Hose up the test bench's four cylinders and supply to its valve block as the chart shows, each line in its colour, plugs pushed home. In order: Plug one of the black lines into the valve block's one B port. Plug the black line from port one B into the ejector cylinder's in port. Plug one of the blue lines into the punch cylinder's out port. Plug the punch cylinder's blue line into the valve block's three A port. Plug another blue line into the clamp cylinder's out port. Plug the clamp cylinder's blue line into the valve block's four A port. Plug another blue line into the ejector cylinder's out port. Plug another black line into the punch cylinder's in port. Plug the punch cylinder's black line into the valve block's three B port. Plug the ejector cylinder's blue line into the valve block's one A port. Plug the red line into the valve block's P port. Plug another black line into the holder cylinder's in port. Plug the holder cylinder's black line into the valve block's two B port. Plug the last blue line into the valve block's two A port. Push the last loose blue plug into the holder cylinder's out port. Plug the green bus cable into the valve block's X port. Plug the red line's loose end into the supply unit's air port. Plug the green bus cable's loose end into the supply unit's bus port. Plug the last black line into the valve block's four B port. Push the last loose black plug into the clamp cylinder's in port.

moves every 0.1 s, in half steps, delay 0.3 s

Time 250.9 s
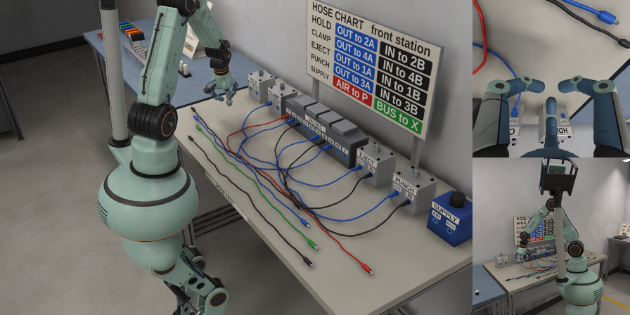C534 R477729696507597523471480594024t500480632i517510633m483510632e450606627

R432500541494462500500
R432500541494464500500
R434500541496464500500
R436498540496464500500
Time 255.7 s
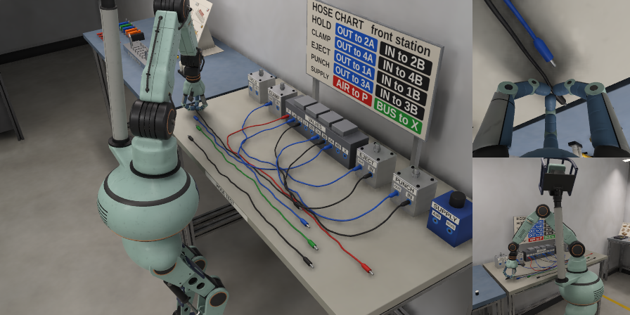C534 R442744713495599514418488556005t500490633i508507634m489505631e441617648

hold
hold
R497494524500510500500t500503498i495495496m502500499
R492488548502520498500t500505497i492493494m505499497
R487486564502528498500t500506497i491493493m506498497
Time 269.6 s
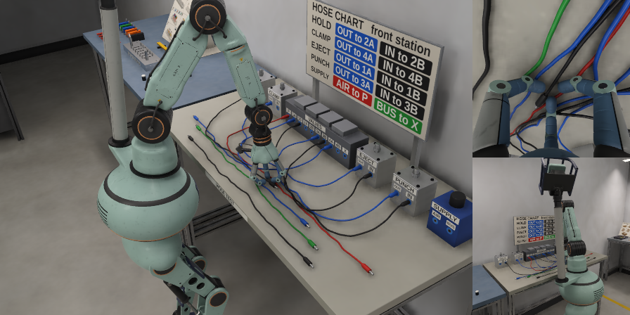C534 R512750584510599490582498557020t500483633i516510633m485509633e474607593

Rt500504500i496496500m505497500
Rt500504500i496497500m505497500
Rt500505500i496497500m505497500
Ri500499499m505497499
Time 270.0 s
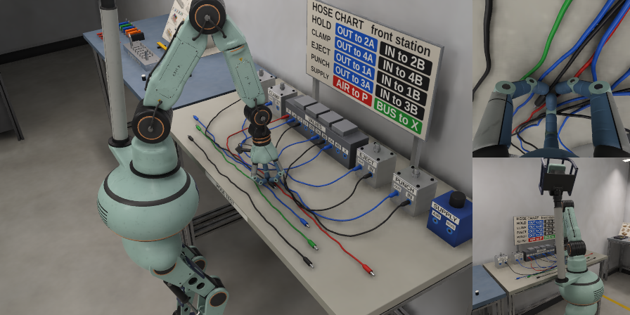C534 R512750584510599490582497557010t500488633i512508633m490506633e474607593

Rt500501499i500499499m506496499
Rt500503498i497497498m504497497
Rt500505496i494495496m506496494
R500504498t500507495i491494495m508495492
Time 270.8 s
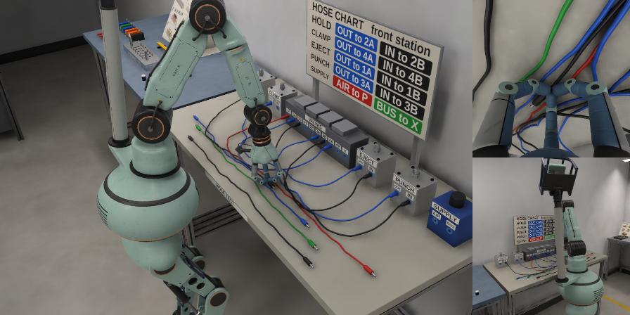C534 R512750584510599490582498557002t500490633i509506632m494504634e474607593

R502460498
R502450500
R500456502
R500476500
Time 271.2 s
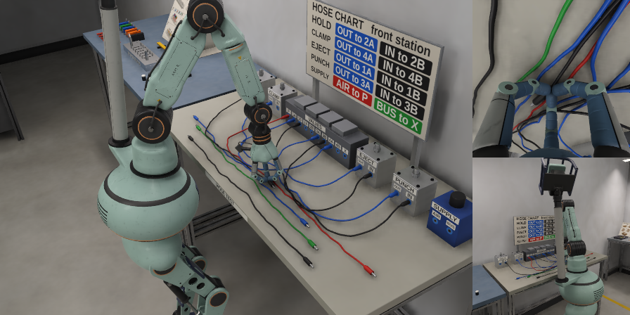C534 R512747583510599489582498557002t500490633i508506632m494504634e472606593

R502492500
hold
R500500500
hold
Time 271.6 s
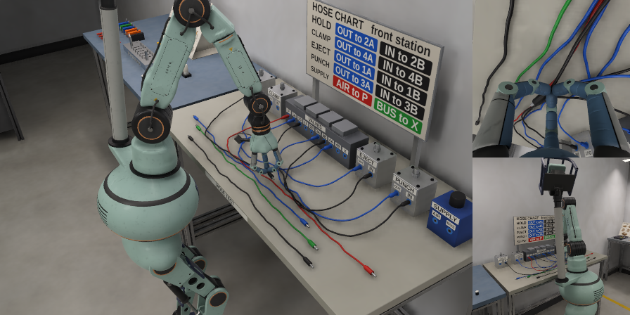C534 R512740583510599489582498557002t500490633i508505632m494504634e464602592

hold
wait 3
R504494508500490500500t500512491i487492489m515491486
R509486516500480502500t500519484i479487478m523486474
R513480525500474502500t500523479i474485470m527483465
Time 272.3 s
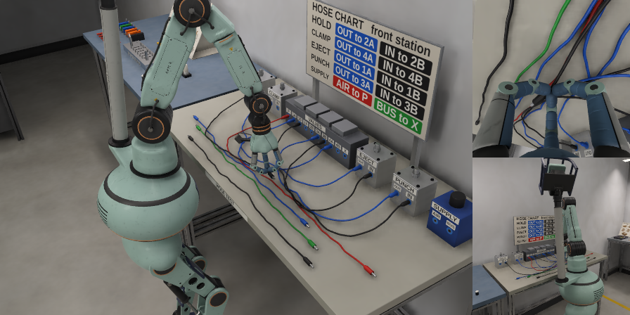C534 R512739583510599489582498557002t500490633i508505632m494504634e464602592

R517478529502468500500t500523479
R519478533502462500500t500523479m527482466
R521478533500462500500
R519482531500464502500i475485471
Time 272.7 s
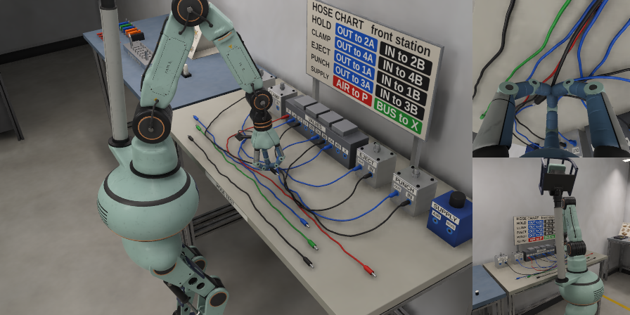C534 R514737587510599490574499567000t500491633i508504631m495505633e462601593

R519484531502464502500t500523478
R519488533502462500500
R521490533500462500500m527482465
R519492533500462500500i475485471
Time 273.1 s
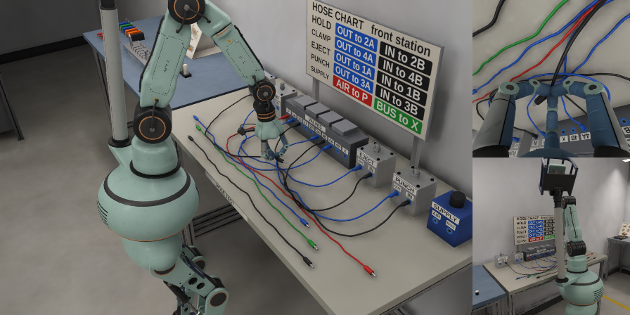C534 R518732594512599493552499585000t500492633i507504631m495505633e460600595

R519494533502464500500
R517496531502464500500
R517500531500464500500
R519502533500462500500i475485471
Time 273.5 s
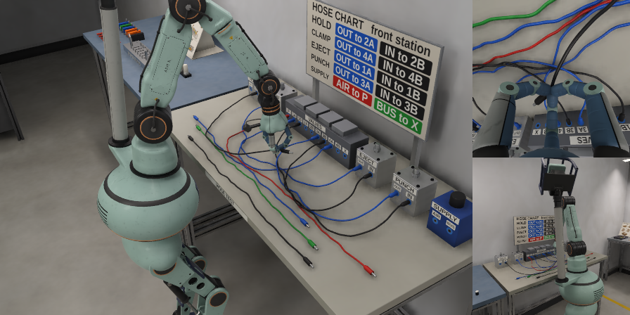C534 R522730601513599497526499597000t500492633i507504631m495505633e460600596

R519504533500462500500
R519506533500464502500
R519508533500464502500
R519510533500462500500
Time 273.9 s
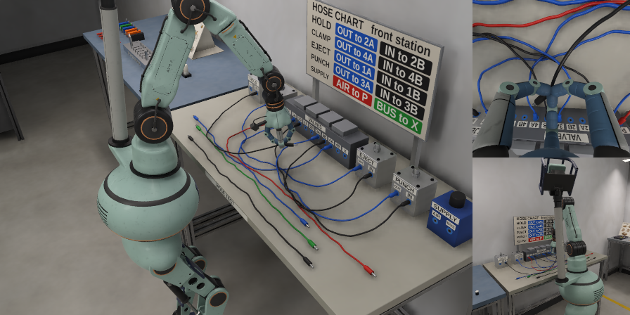C534 R526729608513599501501499600000t500492633i507504631m495505633e462601598

R519512535502462500500
R521512537502464500500
R523514537500464500500
R523514535500464498500
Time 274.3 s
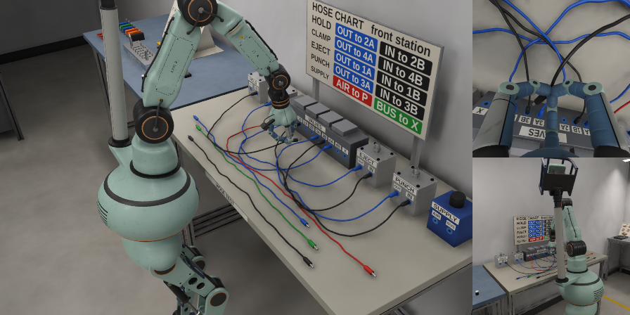C534 R530731616511599504469500595000t500492633i507504631m495505633e467604600

R521514535500466500500
R519516533500474500500
R521518533500484500500
R523520533
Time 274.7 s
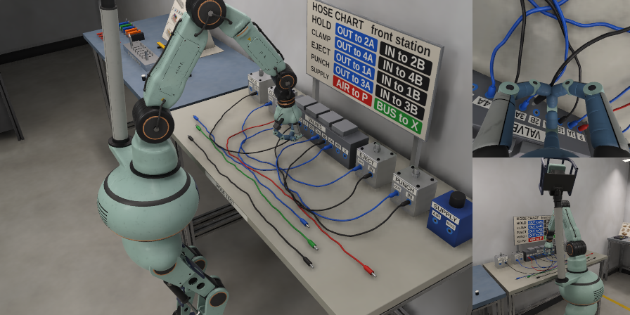C534 R534734623510599507447500585000t500492633i507504631m495505633e473608604

R521522529
R513514519502500498500
hold
hold
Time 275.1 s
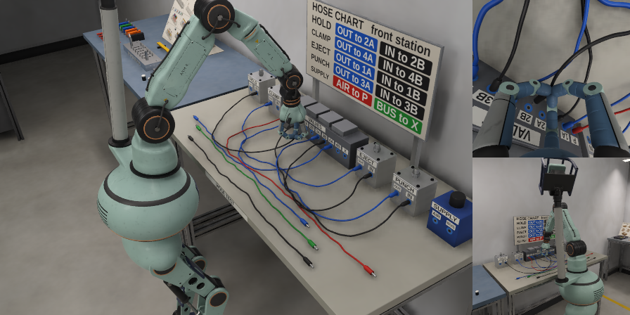C534 R540738632508599508433500574000t500492633i507504631m495505633e478613607

R498500498500500500500
hold
R500500500
hold
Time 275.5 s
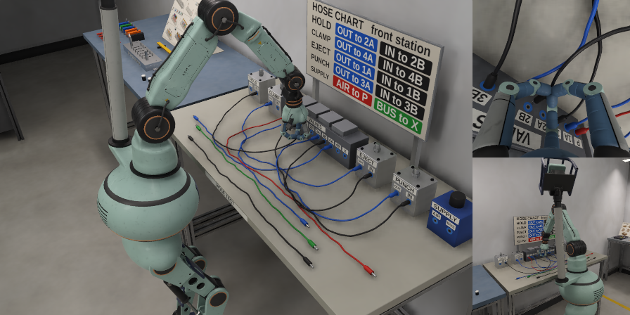C534 R541740634509599508433500574000t500492633i507505631m495505633e480614609

R504498502502504496500
R508496504504508492500
R508496504504508492500
R508500504502506494500
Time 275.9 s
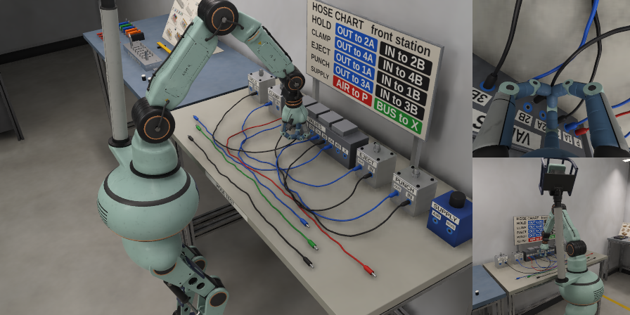C534 R541740634509599508433500574000t500492633i507505631m495505633e480614609

R508504506502504496500
R506506506m528482465
R506506506
R508504506
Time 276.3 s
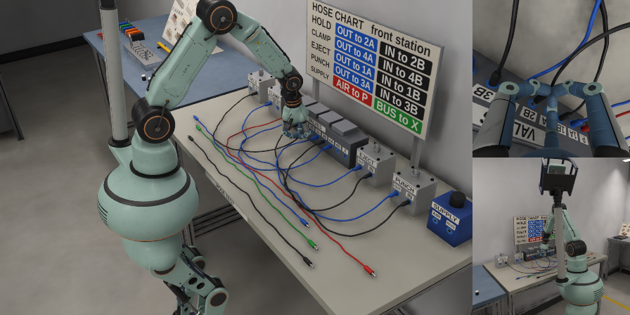C534 R543739635515598510437501578000t500492633i507505631m495505633e479614609

R510498504
R512496504
R500500500
hold
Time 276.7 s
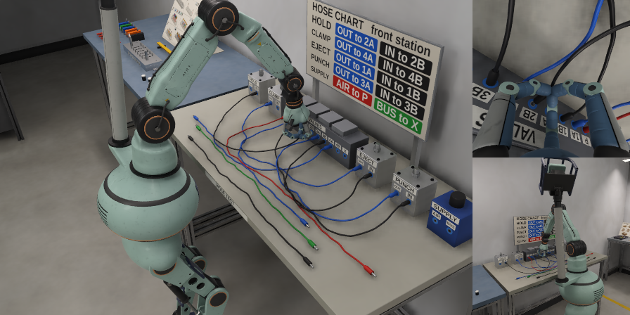C534 R544740637515598511438501578000t500492633i507505631m495505633e480615609

R502500500
hold
hold
hold
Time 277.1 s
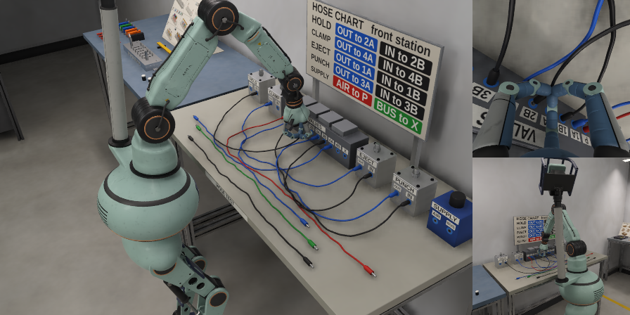C534 R544740637515598511438501578000t500492633i507505631m495505634e480615609

R504498504504500490500
R508498506509502482500
R510498506513502478500
R516498507513502478500t500523478i475484470
R520498507507502486500
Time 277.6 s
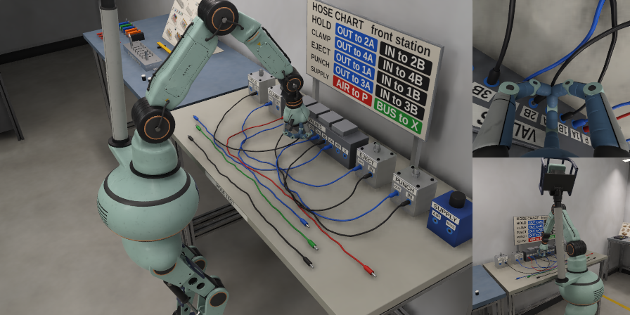C534 R545740637518598512438502578000t500492633i506505632m495505633e480614609

R522498509
R526500513
R531500515
R535498515
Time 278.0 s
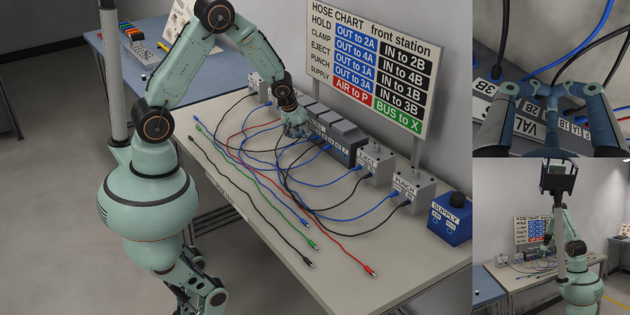C534 R546740638530593519439503579000t500492633i506505632m495505633e478613608

R537498517
R535500521
hold
R527500519
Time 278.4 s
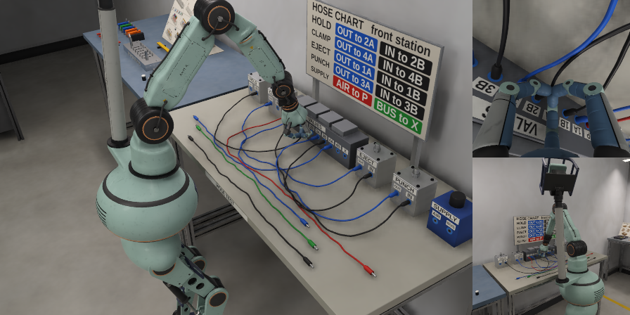C534 R546740638530594519439503579000t500492633i507505632m495505633e479613608

R529498515
R532500513
R531502513
R529506515
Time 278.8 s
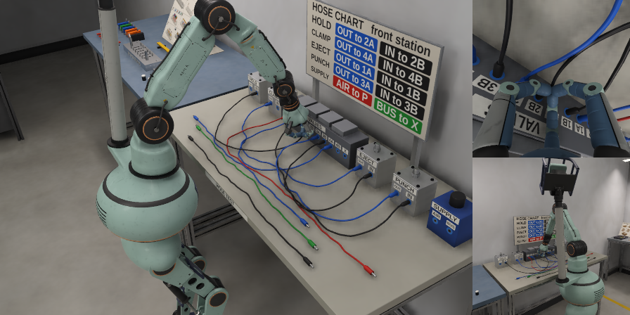C534 R547740638530593519440503580000t500492633i507505632m495505633e479614609

R529506517
R527504521
R527502521
hold
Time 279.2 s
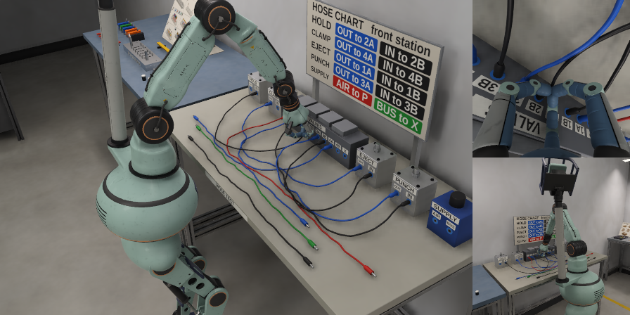C534 R547740638530593519440503580000t500492633i507505632m495505633e479614608

R527500515
R520500511
R510502506
R502502502
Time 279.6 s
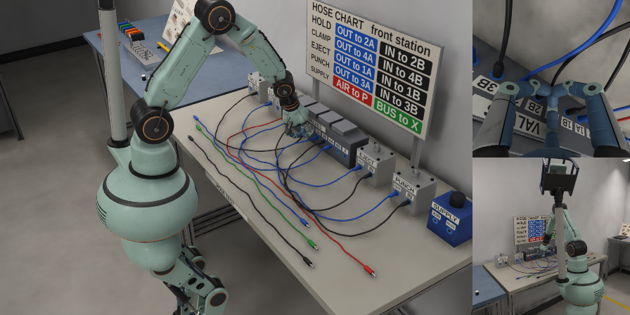C534 R547740638530593519440503580000t500492633i507505632m495505633e479614609

R496502498
hold
R500500502
R500500502t500523478
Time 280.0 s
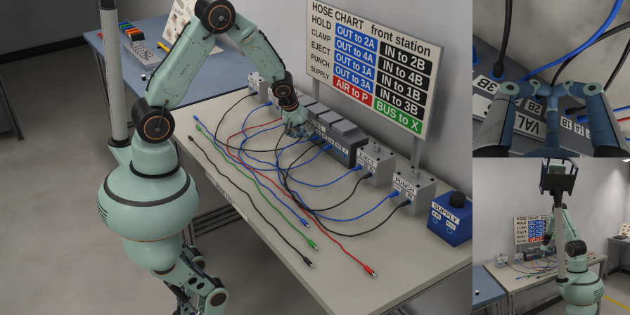C534 R547740638531593519439504579000t500492633i506505632m495505633e478613608

hold
Rt500523479
Rt500516485i482488480m520486476
R498500500t500501495i497497494m503496492
R498498500t500490499i509504500m489504498
R496494498t500488500i511506501m487505499
R488472492t500489501i512506503m487506502
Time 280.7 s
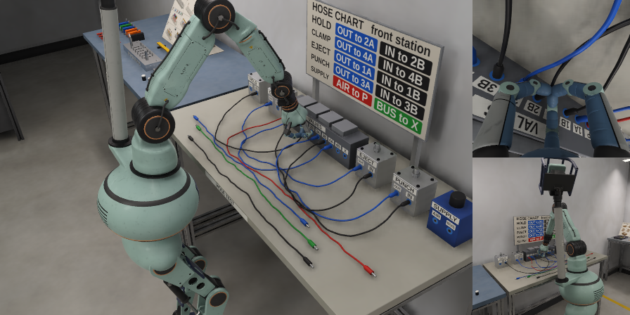C534 R546740638531593519439504579000t500492633i506505632m495505634e478612608

R483454481500502500500t500496501i506503502m494503502
R483456463500512502500i501501501
R486468447498524504500t500501500
R491482436498532506500m501500500
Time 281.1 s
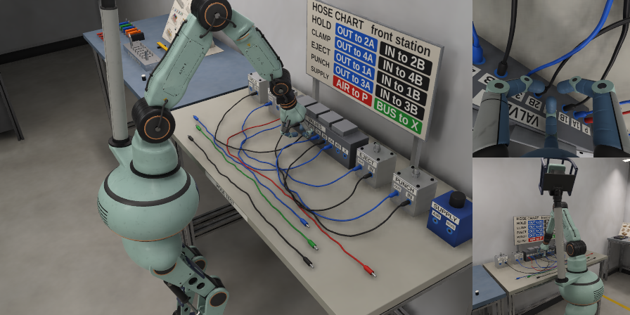C534 R545736636531593519439504579024t500479632i517510632m483509632e475610607

R493496428498536506500
R495500424498536504500
R495500424498536504500
R495500424500536506500
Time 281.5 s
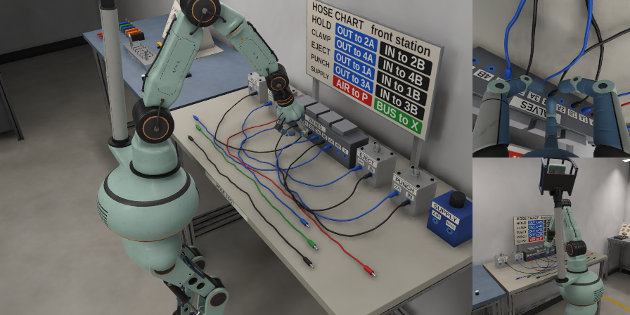C534 R542730624531594513455503589024t500480632i517510633m483510633e468605602

R495498424500536506500
R495498424500536506500
R495500424500536506500
R495500424500536504500
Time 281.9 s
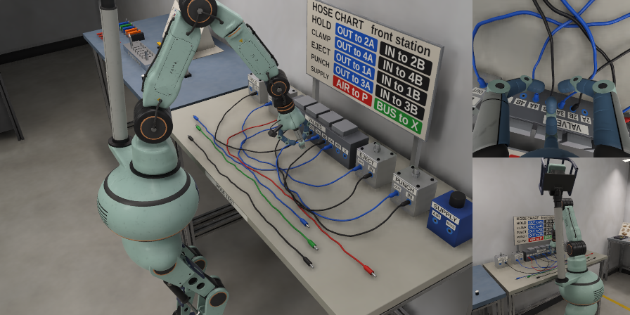C534 R541730607530595504481502598024t500480632i517510633m483510633e467604598

R495500424500536504500
R495500426500534506500
R495500426500536506500
R495498426502536504500
